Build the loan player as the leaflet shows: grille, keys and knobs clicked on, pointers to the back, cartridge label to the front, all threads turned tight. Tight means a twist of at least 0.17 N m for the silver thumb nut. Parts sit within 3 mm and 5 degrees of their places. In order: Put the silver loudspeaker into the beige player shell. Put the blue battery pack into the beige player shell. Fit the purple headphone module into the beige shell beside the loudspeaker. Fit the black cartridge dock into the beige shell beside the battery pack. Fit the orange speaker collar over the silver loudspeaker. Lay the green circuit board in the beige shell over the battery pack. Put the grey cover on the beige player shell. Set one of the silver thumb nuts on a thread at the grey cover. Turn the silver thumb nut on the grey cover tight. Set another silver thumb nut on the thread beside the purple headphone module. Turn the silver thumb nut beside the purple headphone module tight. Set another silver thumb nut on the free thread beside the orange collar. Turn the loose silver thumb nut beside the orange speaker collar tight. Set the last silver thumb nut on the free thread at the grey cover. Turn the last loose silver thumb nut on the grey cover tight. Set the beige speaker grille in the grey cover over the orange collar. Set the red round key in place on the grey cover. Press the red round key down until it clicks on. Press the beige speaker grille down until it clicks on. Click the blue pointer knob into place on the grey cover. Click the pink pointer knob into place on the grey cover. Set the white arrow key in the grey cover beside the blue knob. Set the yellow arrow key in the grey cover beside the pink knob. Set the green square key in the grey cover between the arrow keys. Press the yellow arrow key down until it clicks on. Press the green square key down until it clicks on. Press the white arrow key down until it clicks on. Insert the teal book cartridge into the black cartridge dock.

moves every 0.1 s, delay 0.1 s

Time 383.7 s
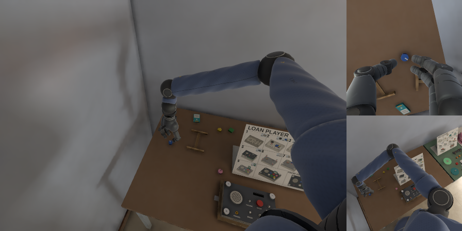C548 R493712397500600500427500569035t500471676i515528678m485528678e591583377

hold
hold
R500503499501501500500
R500506499
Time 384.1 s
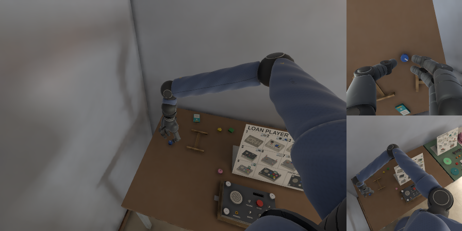C548 R493713397499600501428499569035t500471676i515528678m485528678e591583377

R500507499500501500500
R499507499500501500500
R499511499e497506499
R499515499e497507499
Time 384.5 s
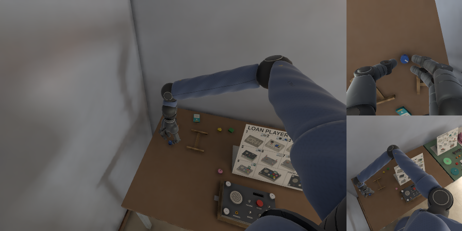C548 R493717397499600501429499570035t500471676i515528678m485528678e591585377

R499514499
R500511498
R500507499
R499505499
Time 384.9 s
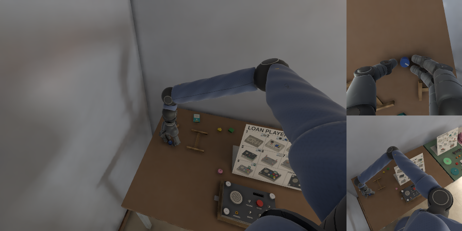C548 R493723397500600501429499570035t500471676i515528678m485528678e589588376

hold
hold
hold
Rt500504500i500496500m500494499
R500499499
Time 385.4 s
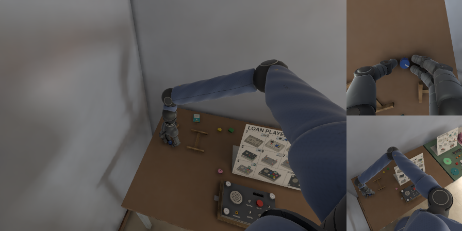C548 R493724397499600501429499570035t500471676i515528678m485528678e589589376

Rt500504501m500495500
Rt500504500i500496500m500496500
Rt500505500i500496500m500496500
Rt500506500m500495500
